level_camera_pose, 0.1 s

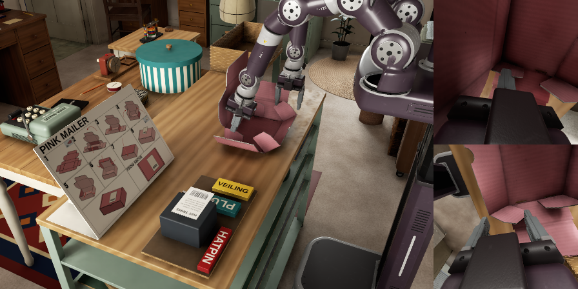R 278 740 1388, -2 100 0, -91 -2 41, 77. L 60 747 1221, -22 96 15, 89 26 -38, 0. Base. Camera 1689, 0 56 83, 100 0 0
R570685597498600500409498541077 L515687555478596515589526462000 B500500500

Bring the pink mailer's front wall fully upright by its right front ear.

R567688598499600500409499541076 L515688555478596515589526462000
